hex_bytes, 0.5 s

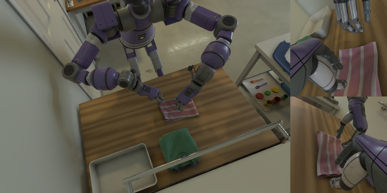R -33 792 434, 16 99 -5, 94 -17 -28, 33, tips 15 23 125, 21 71 125, 4 71 126, -12 72 122. L 111 802 401, -2 100 -2, 78 3 63, 24, tips 15 -27 124, 21 -67 126, 4 -67 125, -13 -67 122. Base. Camera 872, -10 86 50, 99 11 0

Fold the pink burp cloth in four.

84B89883587D768C099AB80A7E180080081380080081B80180081B80184F97B7E98437DE513AC27FE82B7FF8017DF8018007E08007FF7E0801800800800
